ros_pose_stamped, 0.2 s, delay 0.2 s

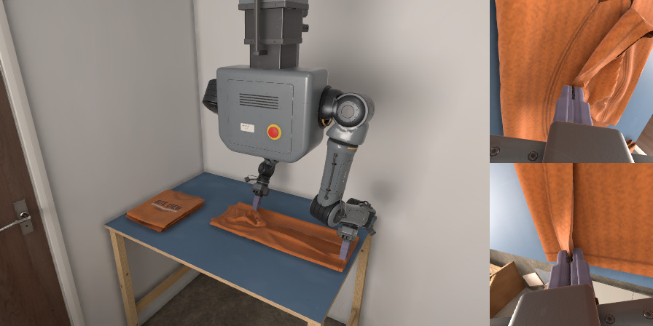R 223 -222 31, -54 0 -84, 84 0 -54, 6. L 354 281 50, -53 0 -85, -85 0 53, 2. Base. Camera -931 -501 892, 78 51 -37, 54 -84 -1
right_pose: {position: {x: 0.2226, y: -0.2219, z: 0.0309}, orientation: {x: -0.677, y: -0.681, z: 0.197, w: 0.197}}
right_gripper: {position: 0.0059}
left_pose: {position: {x: 0.3542, y: 0.2813, z: 0.0498}, orientation: {x: 0.679, y: -0.681, z: -0.195, w: 0.194}}
left_gripper: {position: 0.0017}
base: {forward: 0.0000, left: 0.0000, turn_left: 0.000}

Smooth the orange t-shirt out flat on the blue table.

right_pose: {position: {x: 0.2248, y: -0.2218, z: 0.0232}, orientation: {x: -0.673, y: -0.677, z: 0.209, w: 0.211}}
right_gripper: {position: 0.0073}
left_pose: {position: {x: 0.3605, y: 0.2822, z: 0.0298}, orientation: {x: 0.675, y: -0.676, z: -0.212, w: 0.207}}
left_gripper: {position: 0.0000}
base: {forward: 0.0002, left: 0.0000, turn_left: 0.000}
